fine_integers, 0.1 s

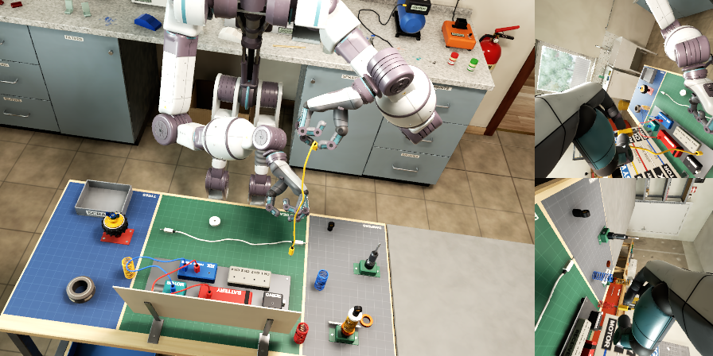R 609 184 154, 85 -20 -48, 26 96 7, 12, tips 24 35 133, 26 81 135, 9 55 93. L 624 222 478, 56 -15 -82, 25 97 -1, 1, tips 25 -41 133, 27 -69 136, 9 -55 85. Base. Camera 1475 116 1293, -67 0 -74, -10 99 10
60937,18425,15435,3181,20524,-909,1221,2397,3520,13298,2619,8111,13532,850,5450,9272,62405,22198,47816,3156,25124,-1095,57,2456,-4109,13335,2712,-6943,13601,898,-5468,8467,0,0,0

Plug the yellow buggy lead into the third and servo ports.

60932,18426,15434,3181,20524,-908,1210,2457,3527,13294,2620,8115,13528,851,5451,9283,62401,22198,47823,3156,25122,-1095,0,2456,-4349,13267,2720,-6632,13458,899,-5471,8483,-1,3,0
